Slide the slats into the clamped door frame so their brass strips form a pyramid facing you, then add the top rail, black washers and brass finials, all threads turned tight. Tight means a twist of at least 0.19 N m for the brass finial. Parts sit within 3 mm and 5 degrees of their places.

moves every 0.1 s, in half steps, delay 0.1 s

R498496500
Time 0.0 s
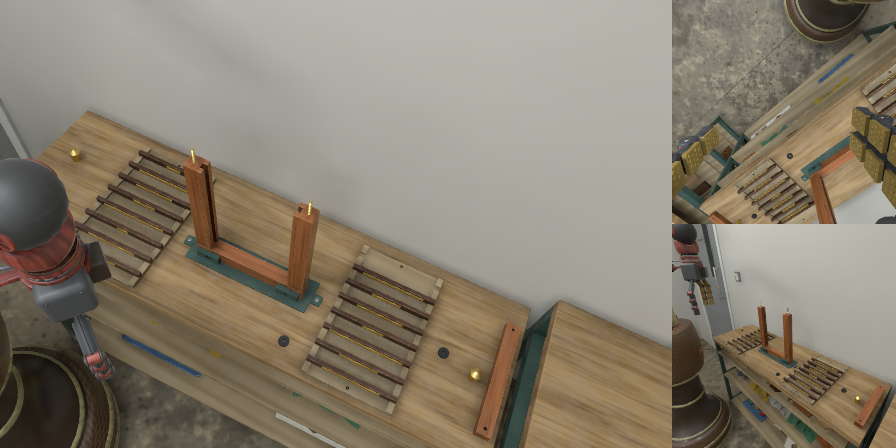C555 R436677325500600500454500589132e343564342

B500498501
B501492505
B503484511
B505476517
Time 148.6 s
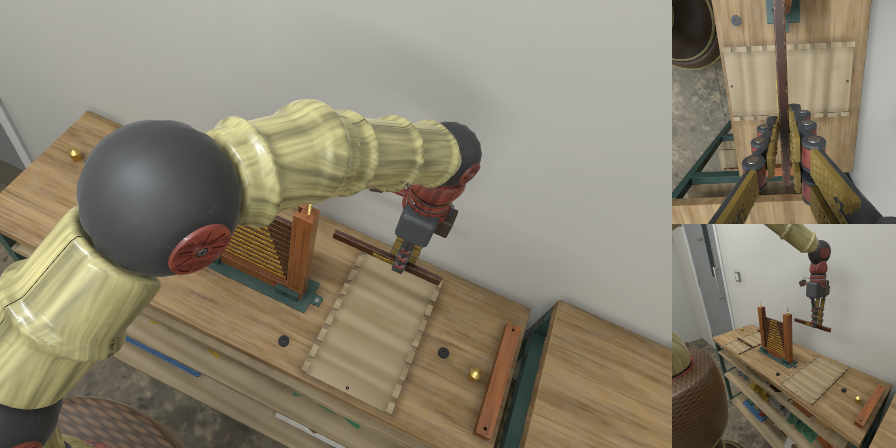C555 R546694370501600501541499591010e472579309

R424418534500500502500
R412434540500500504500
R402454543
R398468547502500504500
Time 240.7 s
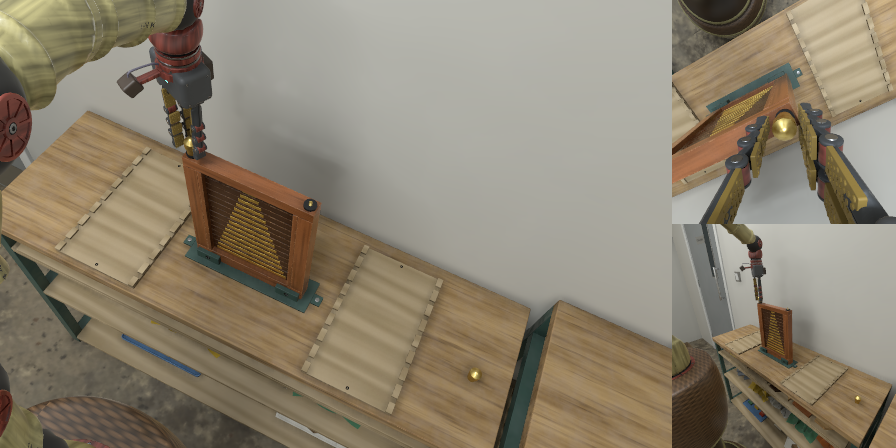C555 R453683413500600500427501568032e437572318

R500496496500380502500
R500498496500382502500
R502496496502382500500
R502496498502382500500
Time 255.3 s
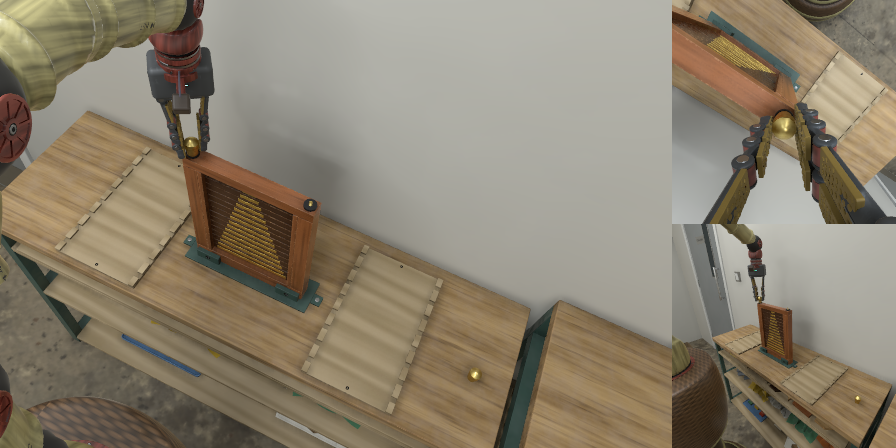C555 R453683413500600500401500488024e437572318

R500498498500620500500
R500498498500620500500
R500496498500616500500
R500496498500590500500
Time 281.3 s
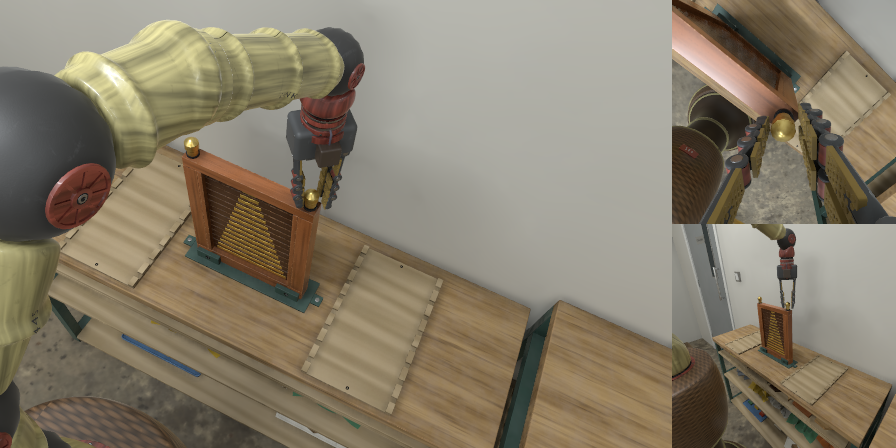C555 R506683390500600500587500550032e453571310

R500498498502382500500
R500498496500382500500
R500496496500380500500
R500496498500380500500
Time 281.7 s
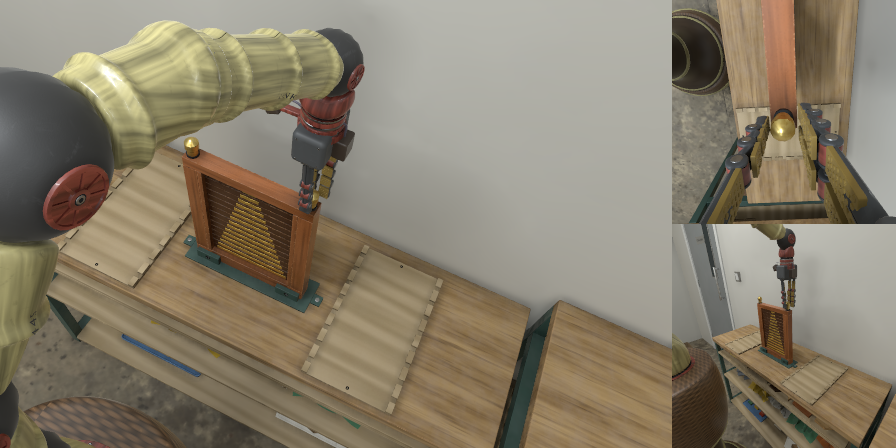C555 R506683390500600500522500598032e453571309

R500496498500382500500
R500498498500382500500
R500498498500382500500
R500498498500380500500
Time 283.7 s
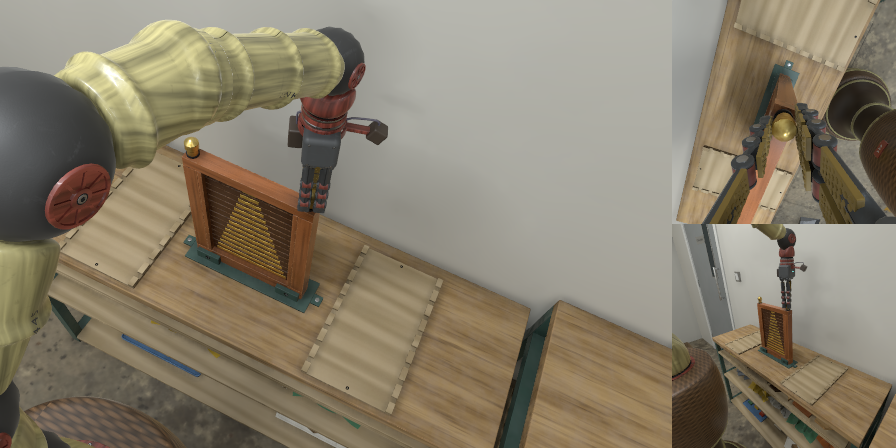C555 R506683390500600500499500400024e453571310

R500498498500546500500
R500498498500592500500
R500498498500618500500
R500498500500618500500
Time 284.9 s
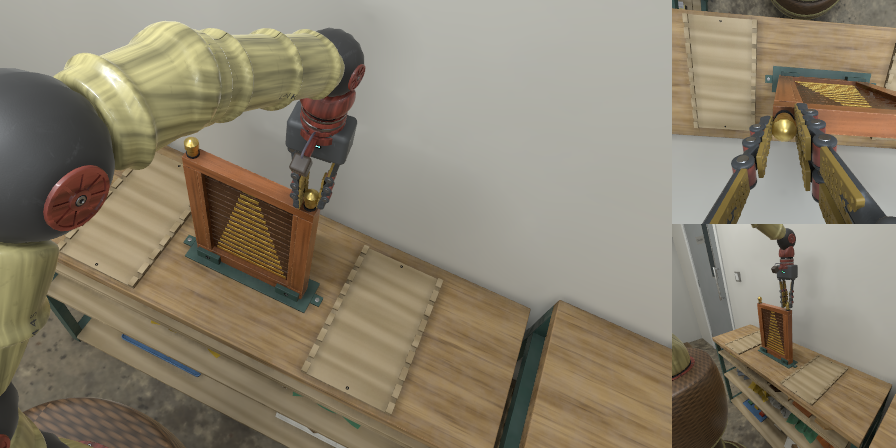C555 R506683390499600500408500539024e454571310

R502498500500542498500
R502498500500540498500
R502498500500538498500
R502498500500544500500
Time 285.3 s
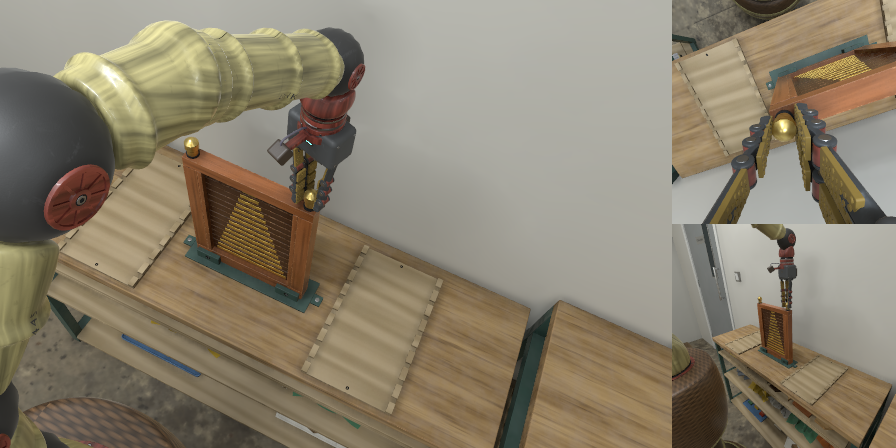C555 R506683390499600500428500570024e454571310

R502498500500570498500
R502496500500598498500
R502496500500614498500
R502496500500618498500
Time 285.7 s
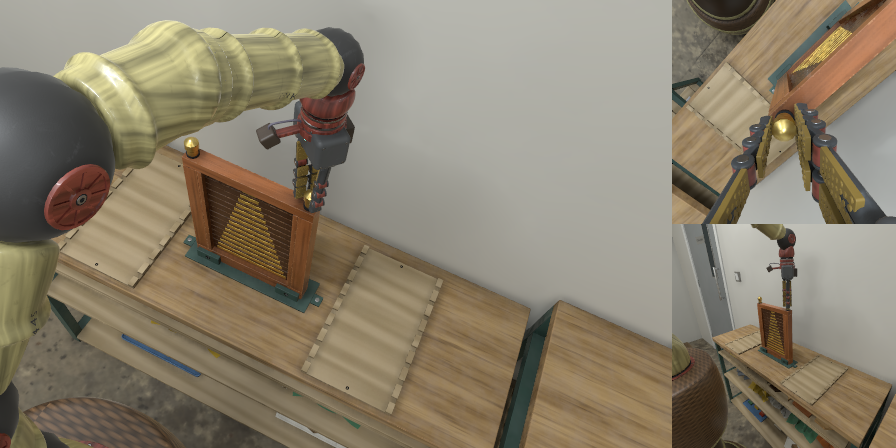C555 R506683390499600500478500598024e454571310

R502496500500618498500
R502496500500618500500
R502496498500620500500
R502496498500620500500
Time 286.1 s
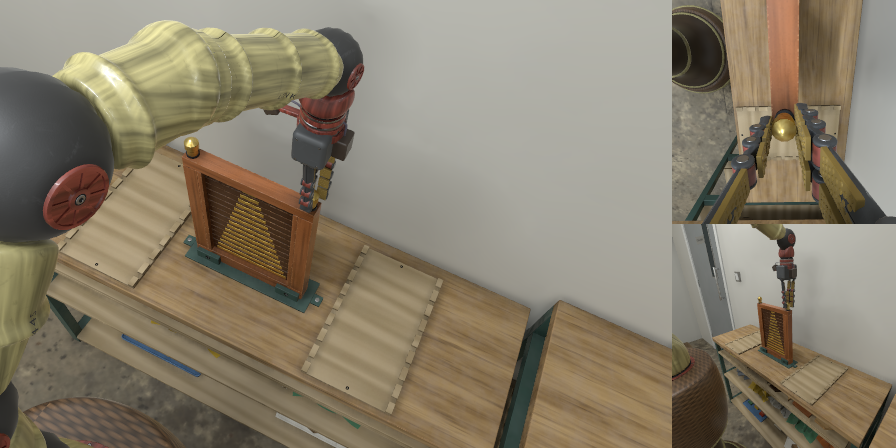C555 R506683390500600500548500588024e454571310

R502496498500618500500
R502496498500618500510
R502496498498618500508
R502496498498608500500
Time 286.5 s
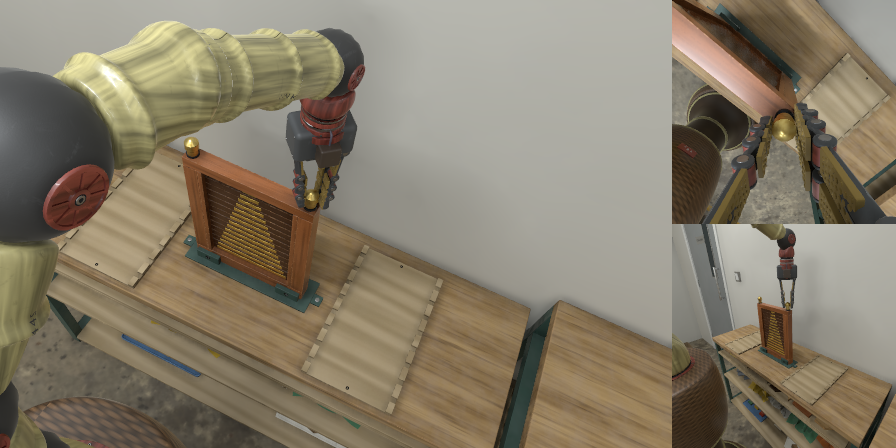C555 R506683390499600500597500523024e453571310

R500496498500558500500
R500496498500502500500
R500496496500468500500
R500498496500460500500
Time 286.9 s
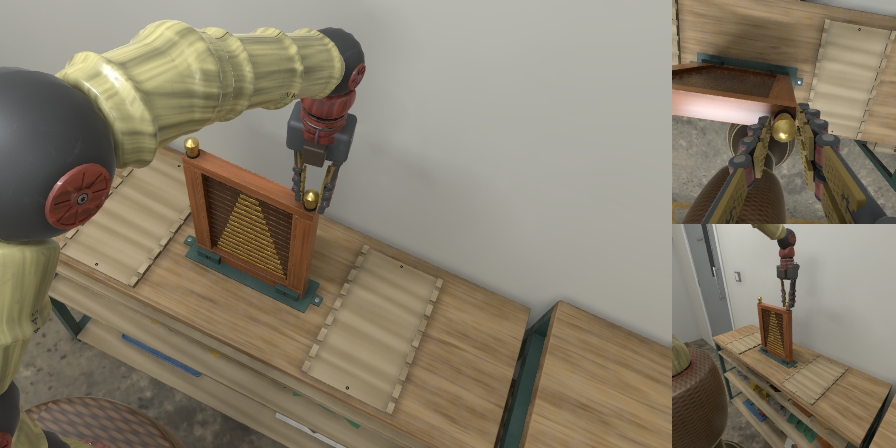C555 R506683390499600500598501480031e454571310

R500496498502460500500
R498496498500454500500
R500496498500430500500
R500498496500402500500
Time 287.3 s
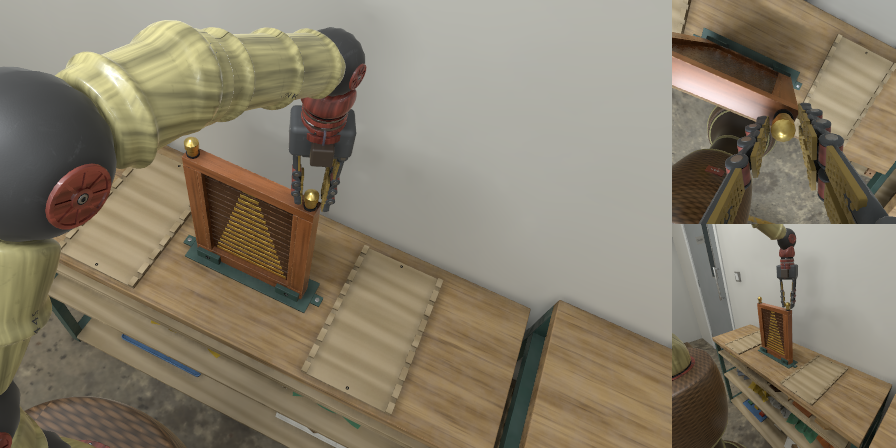C555 R506683390499600500600501509032e454571310

R500498498502386500500
R498498496502382500500
R498496496500380500500
R500496496500380500500
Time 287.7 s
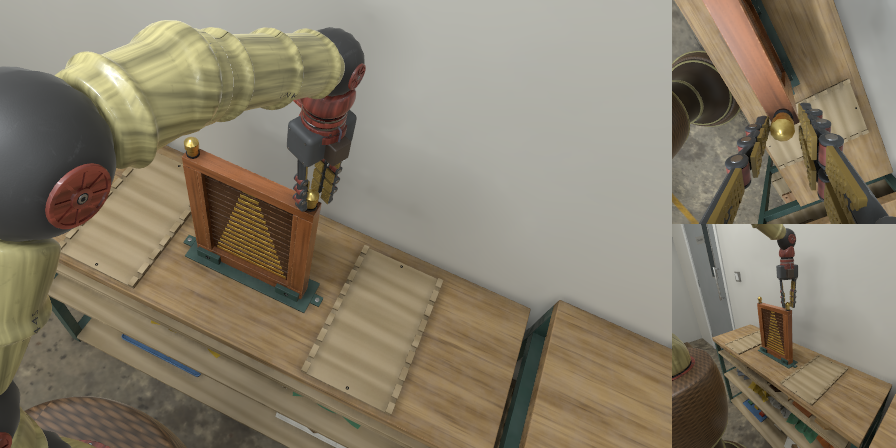C555 R506683390500600500567500574032e453571310

R500496498500382500500
R500498498500382500500
R500498498500382500500
R500498498500382500500
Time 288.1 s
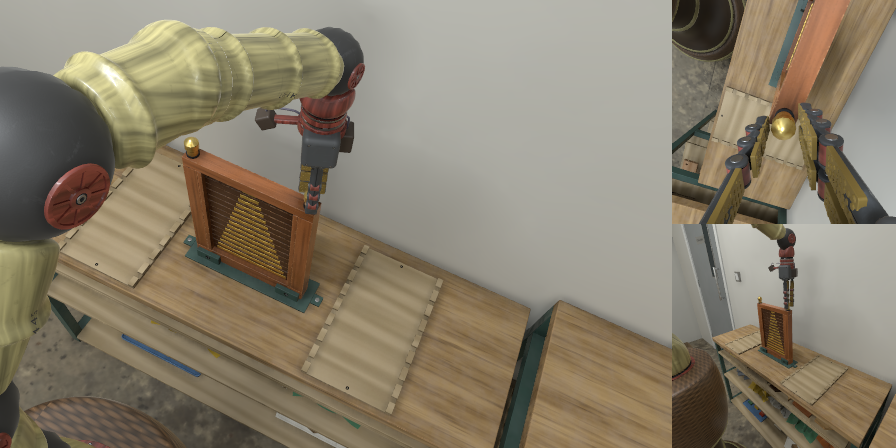C555 R506683390500600500491500600032e453571310

R500496498500382502500
R498496498500380502500
R500496498502380500500
R500498498502382500500
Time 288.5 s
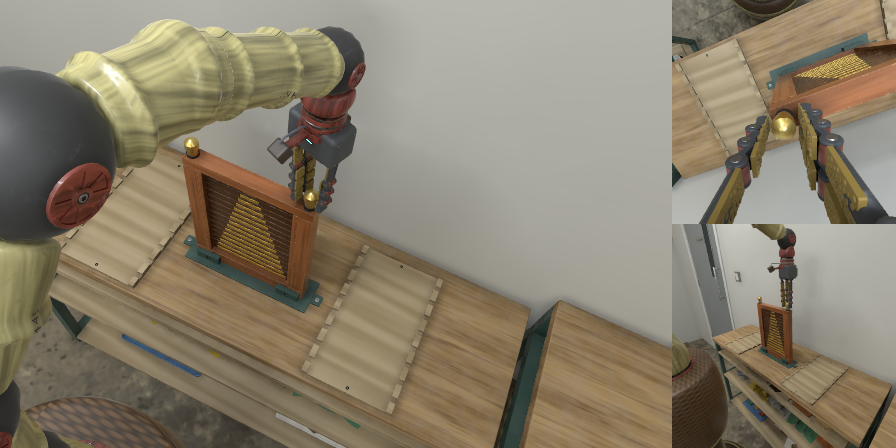C555 R506683390499600499420500560032e454571310

R500496496500382500500
R500498498500382500500
R500498498502380500500
R498498498502382500500
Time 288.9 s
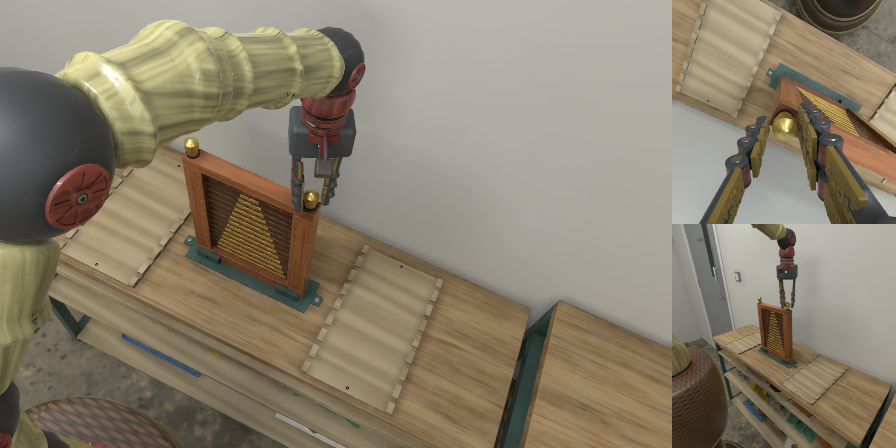C555 R506683390500600500402500481032e453571310

R498496496500382500500
R500496498500382500482
R500496498500380500500
R500496498502388500500
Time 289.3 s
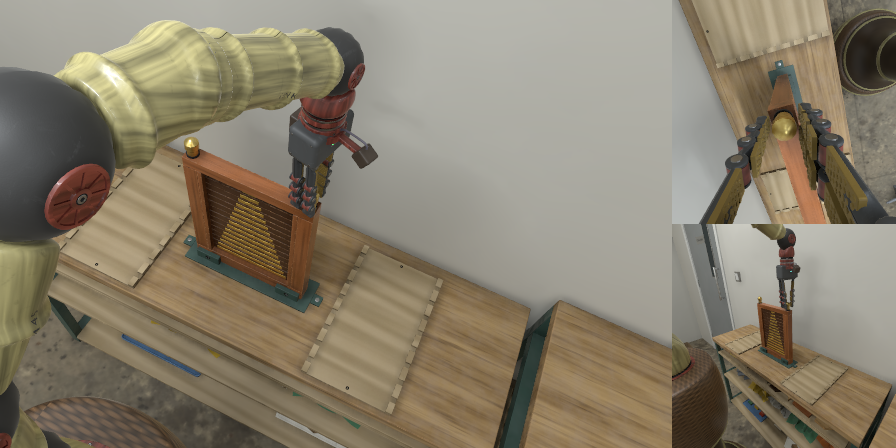C555 R506683390500600500448500415032e454571310

R500496498502428500500
R500498496500470500500
hold
hold
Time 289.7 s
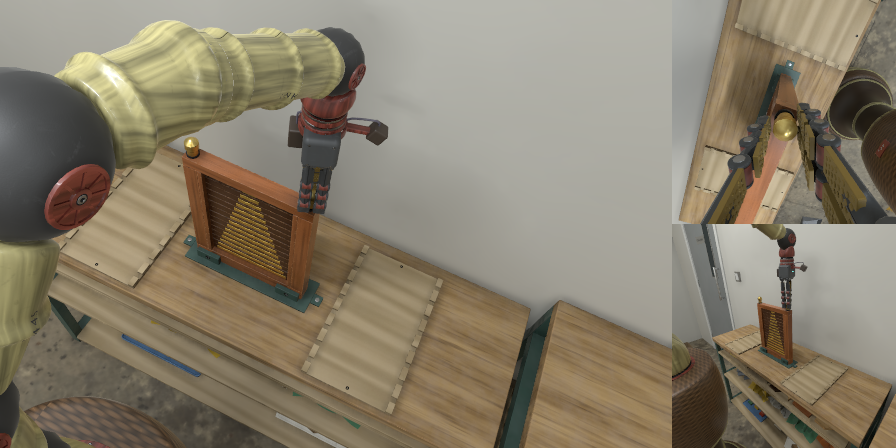C555 R507683390500600500499500400026e453571310

hold
hold
R498498498500548500500
R498498498500594500500
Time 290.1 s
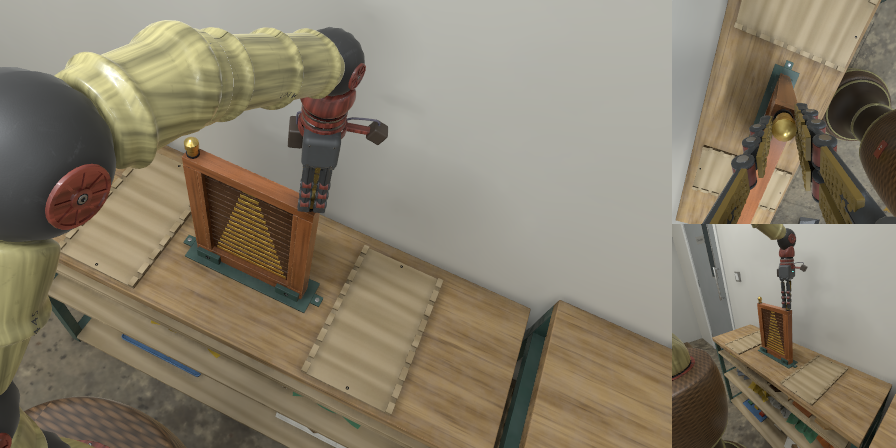C555 R507683390500600500499500400024e454571310

R498498498500618500500
R498498500500618500500
R498498500500618500500
R500498500500614500500
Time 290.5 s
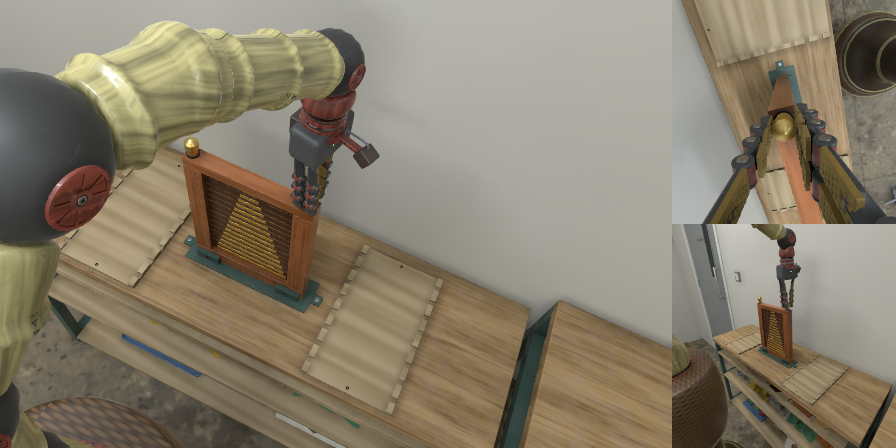C555 R506683390500600500433500426024e453571310

R500496500500588500500
R500496500500560500500
R500496500500544500500
R500496500500540500500
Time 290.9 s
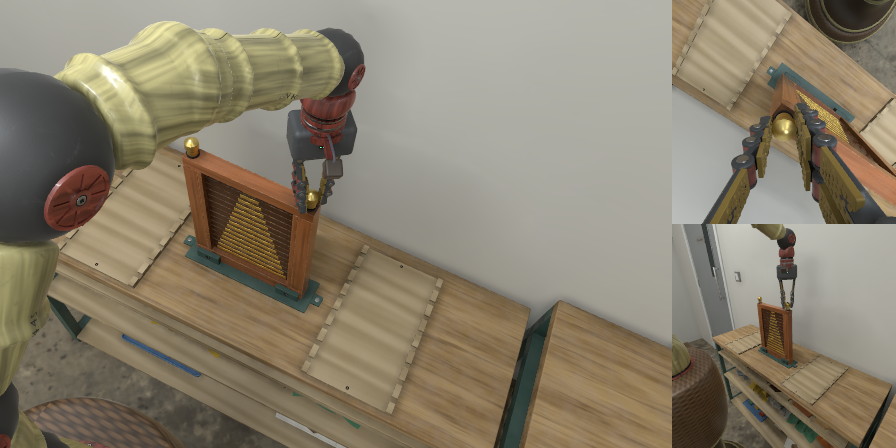C555 R506683390500600500401500483024e454571310

R500496500500538500500
R500496500502544500500
R500496500502570498500
R500496500500598498500
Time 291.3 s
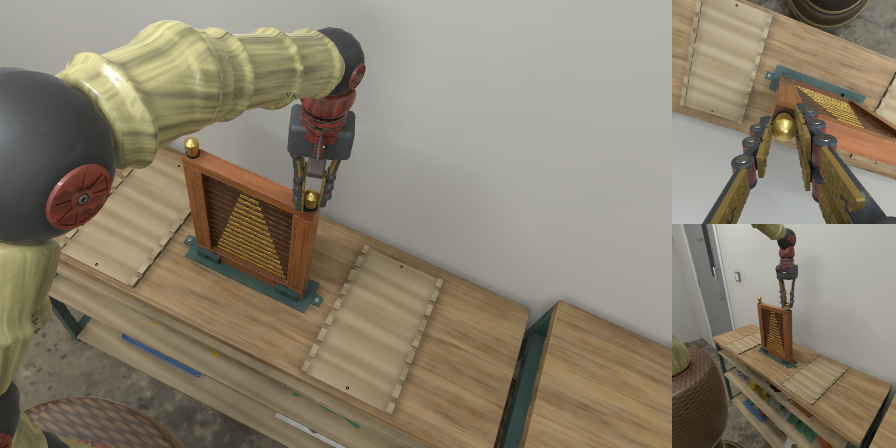C555 R506683390499600499400499509024e454571310

R500496500500614500500
R502496500500618500500
R502496500500618498500
R502496500500618498500
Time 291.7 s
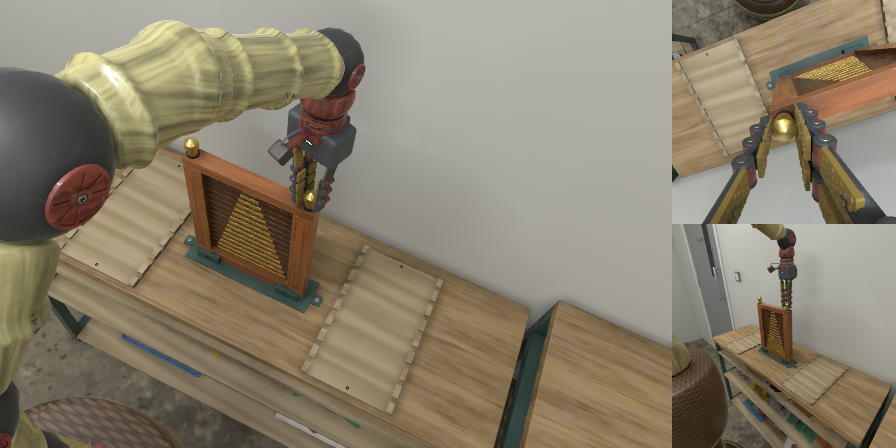C555 R506683390499600499432500574024e454571310

R502496500500620498500
R502496500500620498500
R502496500500618498500
R502496500500618498500
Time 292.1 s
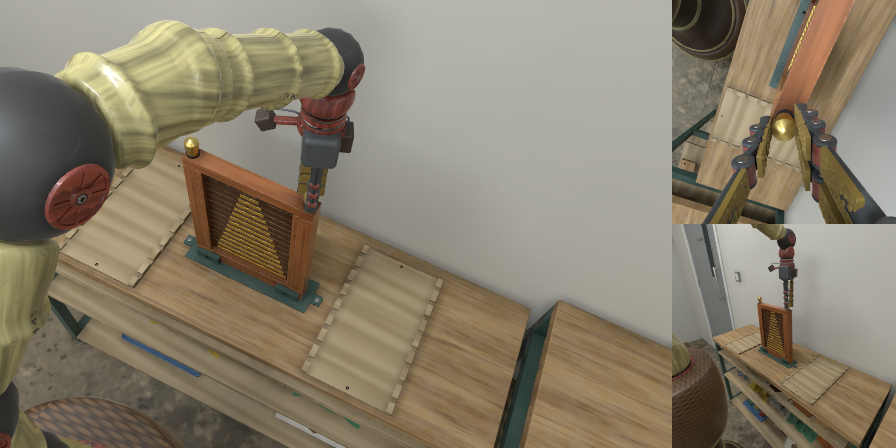C555 R506683390499600500509501600024e454571310

R502496498500620500500
R502496498500620500500
R502496498500618498500
R502496498500618498510
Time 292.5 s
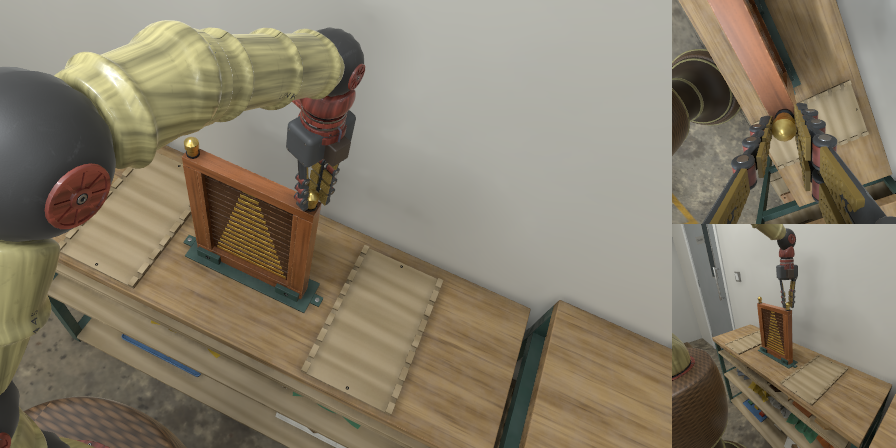C555 R506683390499600500586501551024e454571310

R502496498500618498508
R502496498500604500500
R500496498500528500500
R500496496500442500500
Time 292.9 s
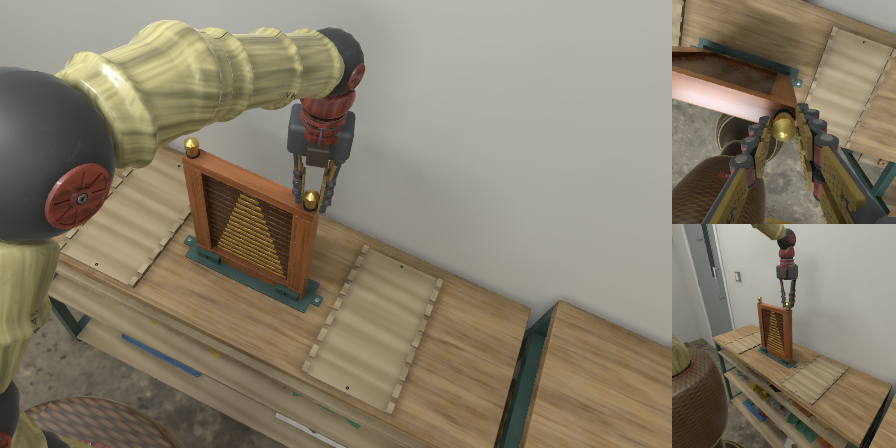C555 R506683390499600500599500485029e454571310

R498496496502392498500
R498496498502380500500
R498498498500380500500
R500498498500382500500
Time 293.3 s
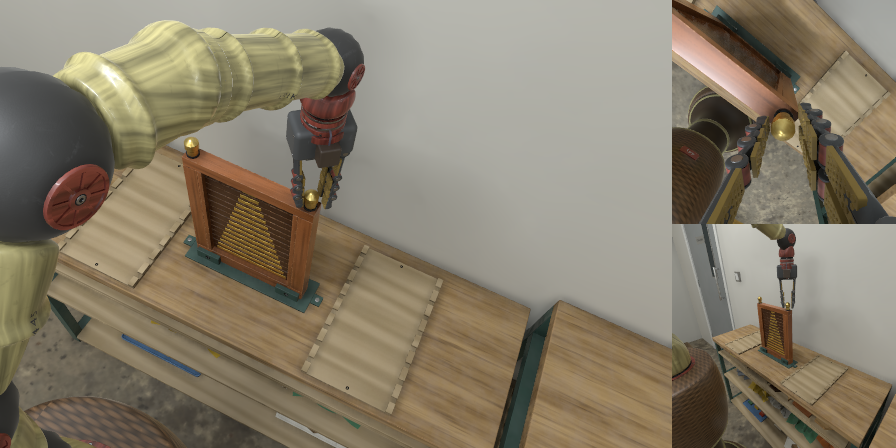C555 R506683390500600500592500540032e453571309

R500498498500382500500
R500496496500382500500
R500496496500380500500
R500496496500380500500
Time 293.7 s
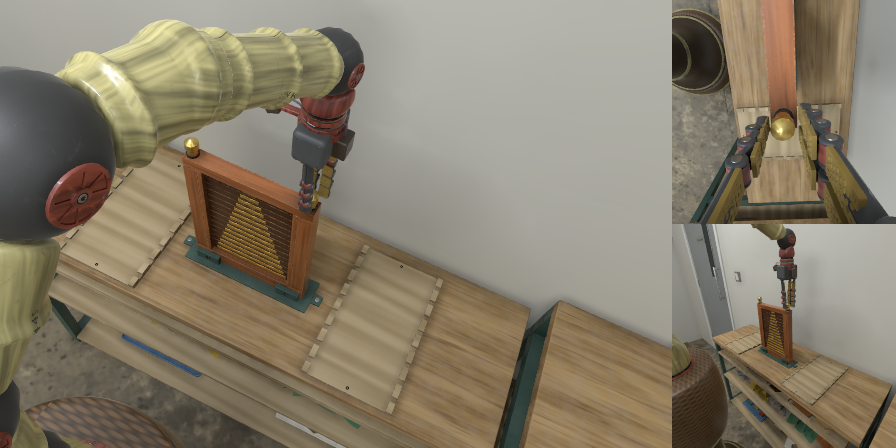C555 R506683390500600500522500598032e453571310

R500498498500382500500
R500498498500382502500
R500498498500382502500
R500496498502382500500
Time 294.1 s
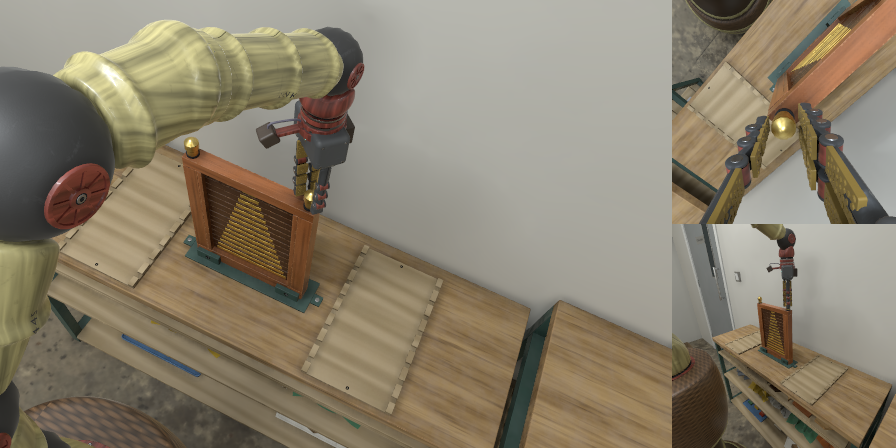C555 R506683390500600500451500587032e453571310

R500496498502382500500
R498496496500380500500
R498498498500380500500
R500498498500382500500
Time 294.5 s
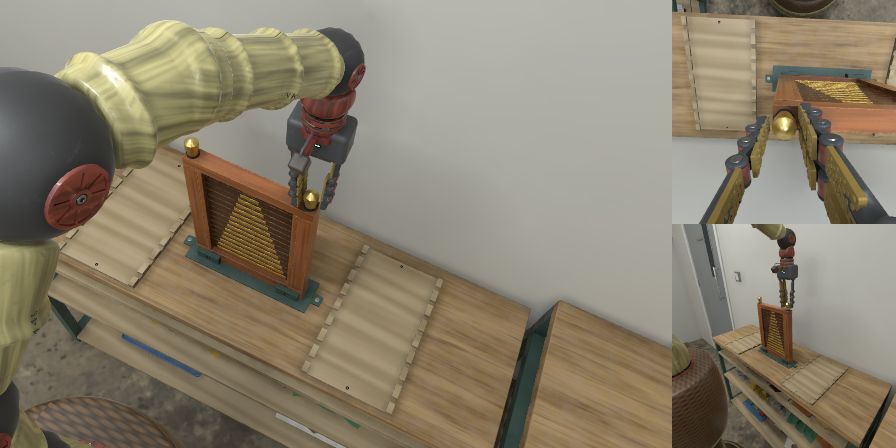C555 R506683390500600500403500523032e453571310

R500498498500382500500
R500496498502382500500
R500496498502382500500
R500496496500382500482
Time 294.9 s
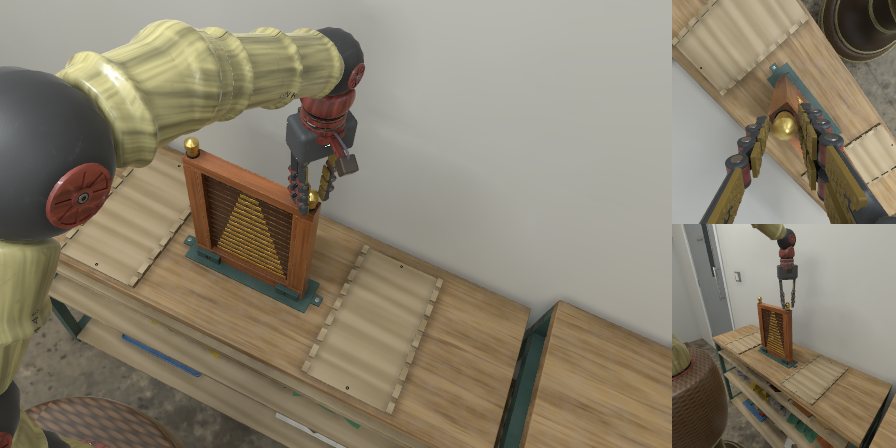C555 R506683390500600500418500443032e453571310

R500498496500380500500
R498498498500388500500
R498496498500428500500
R498496498500470500500
